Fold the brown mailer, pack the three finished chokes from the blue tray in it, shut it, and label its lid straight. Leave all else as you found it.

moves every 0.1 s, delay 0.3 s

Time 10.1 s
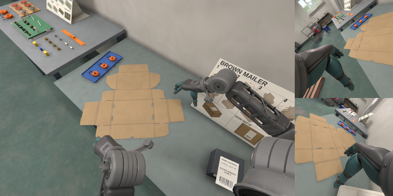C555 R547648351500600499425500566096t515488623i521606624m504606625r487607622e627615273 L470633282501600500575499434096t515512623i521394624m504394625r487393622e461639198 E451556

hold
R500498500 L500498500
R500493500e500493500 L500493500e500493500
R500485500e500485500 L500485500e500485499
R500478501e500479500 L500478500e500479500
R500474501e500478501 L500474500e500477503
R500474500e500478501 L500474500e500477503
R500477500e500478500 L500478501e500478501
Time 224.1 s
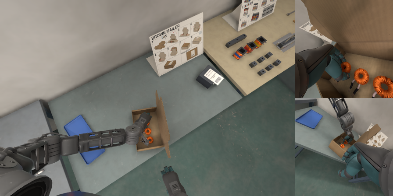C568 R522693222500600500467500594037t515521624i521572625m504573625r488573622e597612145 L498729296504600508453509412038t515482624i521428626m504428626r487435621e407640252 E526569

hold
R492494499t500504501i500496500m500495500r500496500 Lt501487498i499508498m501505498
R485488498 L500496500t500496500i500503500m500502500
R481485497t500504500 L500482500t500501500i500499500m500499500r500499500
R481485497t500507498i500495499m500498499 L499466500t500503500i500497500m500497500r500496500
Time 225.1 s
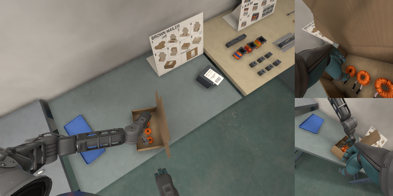C568 R512685220500600500467500594025t515527624i521567625m504568624r488569622e592616144 L497716297504600507454508412046t515486624i521424626m504424626r487430621e399636255 E526569

R493495499 L491481502496494502500e501506475
R498498499
hold
hold
hold
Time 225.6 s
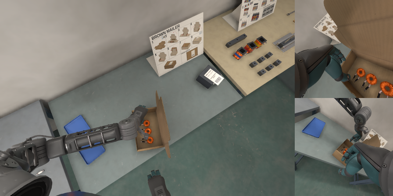C568 R506681219500600500467500594028t515525624i521569625m504569626r488569622e588619144 L492699297500600500465500406051t515486624i521420626m504420626r487420621e396636249 E526569

L500499501501499499500
L500497507503499497500
L500494513505498495500
L500490520507498493500
L501485525509498490500e494497497
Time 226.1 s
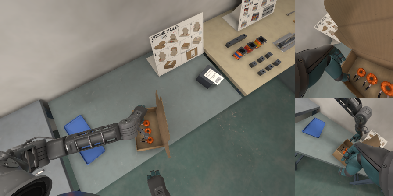C568 R506681219500600500467500594028t515525624i521569625m504569626r488569622e588619144 L492699298501600501465501406051t515486624i521420626m504420626r487420621e396636249 E526569

L500480529512498488500e492497495
L499476531514499486500e490496495
L498471533515501485500e488495496
L498466533516503484500e488493496
L497464529516506484500e487492495
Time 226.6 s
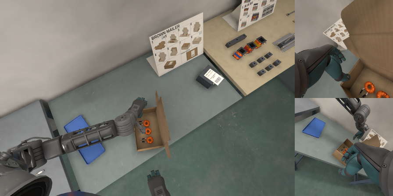C568 R506681219500600500467500594028t515525624i521569625m504569626r488569622e588619144 L493691311517597517470522407051t515486624i521420626m504420626r487420621e392635247 E526569

L496462524516509485500e486492495
L495461518515512486500e485491495
R500500500 L495463511514515489500e485490495
L494468503512518492500e485490495
L492475496509521496500e485490494
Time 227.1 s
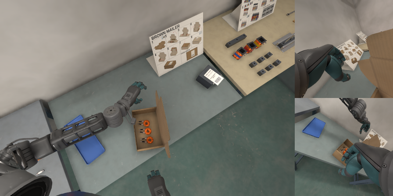C568 R506681219500600500467500594028t515525624i521569625m504569626r488569622e588619144 L493672327546580539472555421051t515486624i521420626m504420626r487420621e384630246 E526569

L490483490506523500500e485489495
L486491486502523504500e486488495
L481500483499522509500e486487495
L475509481496520514500e486487496
L470513482494518517500e487487498
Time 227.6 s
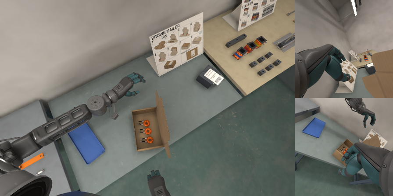C568 R506681219500600500467500594028t515525624i521569625m504569626r488569622e588619144 L489658326565569531453569445051t515486624i521420626m504420626r487420621e376624244 E526569

L465517484492515520500e487487499
L460518487491512522500e488487500
L456518490491508523500e489487501
L455516493491505523500e490488501
L455513495491503522500e492489501
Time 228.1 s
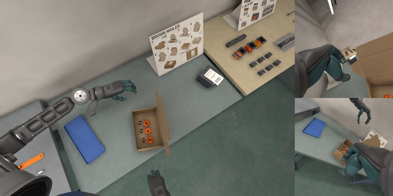C568 R506681219500600500467500594028t515525624i521569625m504569626r488569622e588619144 L473665316548588504421546460051t515486624i521420626m504420626r487420621e369617242 E526569

L457509497492501521500e493490502
L461507498494499519500e494491502
L467504500495498516500e495493502
L474502500496498513500e496495502
L481501500497498509500e497496501
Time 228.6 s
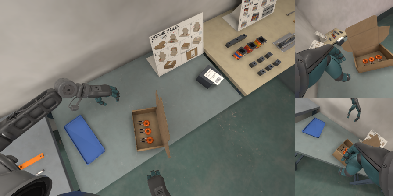C568 R506681219500600500467500594028t515525624i521569625m504569626r488569622e588619144 L448672312511599487408505461051t515486624i521420626m504420626r487420621e365612242 E526569

L488500500498499506500e498497501
L495500500
hold
hold
hold
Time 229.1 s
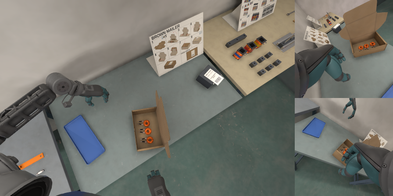C568 R506681219500600500467500594028t515525624i521569625m504569626r488569622e588619144 L436673312493598481410486459051t515486624i521420626m504420626r487420621e363610243 E526569

R500500502501500500500
R500498507503500501500
R500495514507500502500 L500500500
R499491522511500503500
R498487529514499505500
R497482534517497506500e507501510
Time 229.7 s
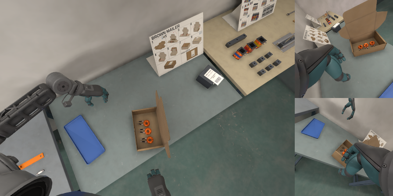C568 R506680224498600507467493594028t515525624i521569625m504569626r488569622e588619144 L436673312493598481410486459051t515486624i521420626m504420626r487420621e363610243 E526569

R496477537520496507500e509501513
R494472538522493508500e509501514
R491469536523490509500e509500514
R489466532523487509500e509500515
R486465525522483508500e510499516
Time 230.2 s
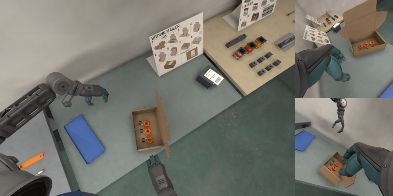C568 R503669241486592535464462585028t515525624i521569625m504569626r488569622e592620149 L436673312493598481410486459051t515486624i521420626m504420626r487420621e363610243 E526569

R484467517521479506500e510499517
R484472509519475503500e510498518
R485480501515473500500e510497518
R488489495512472496500e510497518
R493499490508471492500e510496518
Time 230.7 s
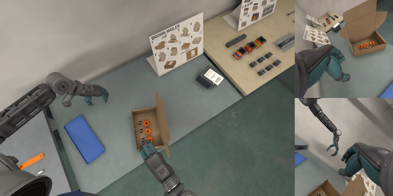C568 R495651254460571558448430548028t515525624i521569625m504569626r488569622e597619158 L436673312493598481410486459051t515486624i521420626m504420626r487420621e363610243 E526569

R500509487504472488500e510495518
R509516487501474484500e510494517
R518522489498477480500e510493517
R525525492496481478500e509493516
R531526495495485477500e508493515
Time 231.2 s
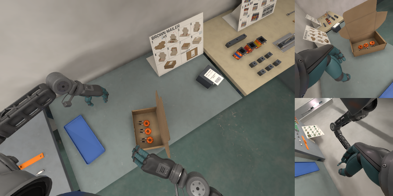C568 R494653247446574540420440503028t515525624i521569625m504569626r488569622e602617168 L436673312493598481410486459051t515486624i521420626m504420626r487420621e363610243 E526569

R536525498494488476500e508493514
R538521501494492477500e507493512
R537517503495495479500e506494510
R534514503496497481500
R529510504496498484500
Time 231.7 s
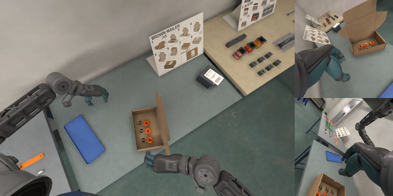C568 R511666245471593523404474487028t515525624i521569625m504569626r488569622e607613175 L436673312493598481410486459051t515486624i521420626m504420626r487420621e363610243 E526569

R522506504497499488500
R515503502498500492500
R508502500
hold
hold
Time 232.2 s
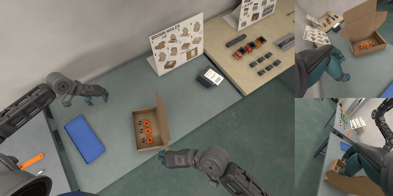C568 R526671246496598517401499485028t515525624i521569625m504569626r488569622e609610179 L436673312493598481410486459051t515486624i521420626m504420626r487420621e363610243 E526569

hold
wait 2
L522500505500502500500t500489500i500511499m500512499r500511500
L544499510500504501500t500495500i500502500m500502499r500506500
R501499501500499499500 L556498514500505501500t501490499i499505499m500503499r500506500
L555498513499505500500t500496500i500505500m500505500r500504500e533525536
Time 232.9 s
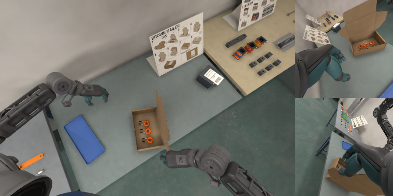C568 R526671246496598517401499485028t515525624i521569625m504569626r488569622e609610179 L442673313493598481409486461040t515481624i521426625m504426626r487425621e364611245 E526569

R500500500 L554499512499504500500i500505500m500504500
L555499512499504500500t500498500i500504500m500504500
L554498512499505500500t500497500
L554498513500505500500t501490498i500505499m500503499
L554499512500505500500t500498500i500501500m500501500
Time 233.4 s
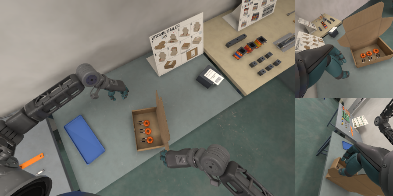C568 R526671247497599517401500484028t515525624i521569625m504569626r488569622e609610179 L471672320490597480406484469030t515475624i521431625m504430625r487431621e382623265 E526569

R500500500500499500500 L554499512499505500500t500493498i500505499m500503499
L554498512499505500500t499505501i500498501m500500501
L554498513500505500500
R501500500 L554499512500505500500
L550499511500504500500
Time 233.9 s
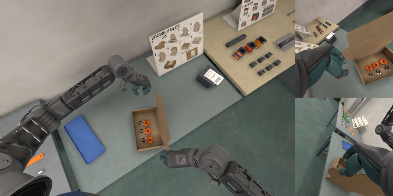C568 R526671247497598517401500483028t515525624i521569625m504569626r488569622e609610179 L496672325487597480404483478020t515469623i521435625m504432624r487431621e408629279 E526569

L532499507500502500500
hold
L499500500
L499500500
R500502500t500505500i500496500m500494500r500494500 L500502500t500495500i500506500m500505500r500505500
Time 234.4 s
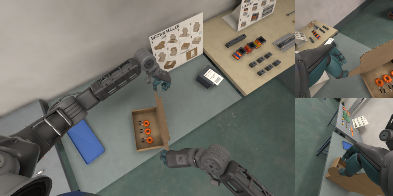C568 R527671247497598517401500483028t515525624i521569625m504569626r488569622e609610179 L516671330485597480403482483027t515474624i521432626m504431625r487431621e427628286 E526569

R500511502 L498511498
R499521504t500505500i500495500m500494500r500494500 L496521496i500506500m500506500r500505500
R499527505t500504500i500495500m500494500r500494500 L496527494t500496500i500506500m500506500r500505500
R499527505t500504500i500495500m500494500r500494500 L496527494t500497500i500506500m500506500r500505500
R499527505t500504500i500495500m500494500r500494500 L496527494t500496500i500506499m500506499r500505500
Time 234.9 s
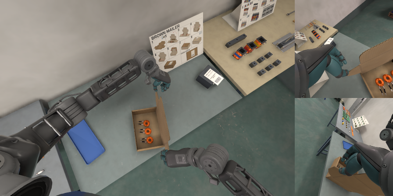C568 R526677248497599517401500483018t515530624i521564625m504562626r488563622e608612180 L515677329486597480403482483017t515470624i521438626m504437626r487436621e426629285 E526569

R499525504t500504500i500495500m500494500r500494500 L496525496t500496500i500507499m500506499r500505500
R500516502t500504500i500495500m500494500r500494500 L498516497t500496500i500506500m500505500r500505500
Rt500504500i500495500m500495499r500495500 Lt500496500m500504500r500505500
Rt500505500i500495500m500499499 Lt500496500i500499500m500504500r500505500
Rt500501500i500496500m500498499 L499500500500501500500
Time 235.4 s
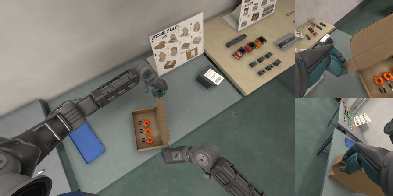C568 R526688250497599517401500483004t515536624i521556626m504553626r488553622e604617182 L513688327486597480403482483002t515464624i521447626m504446625r487444622e425631281 E526569

Rt501508497i499497498m500496498r500497498 Lt501493498i499507498m500502499r500507500
Rt501515494i499493496m500493497r500496498 Lt502485494i499512496m500504497
Rt502522491i499491495m501493497r501495498 Lt502480491i499515494m501506496r501504498
Rt502520492m501493497r501496498 Lt502479491r501504498
R498500500500503500500m501493497 L500500500500497500500i499513495m501505498
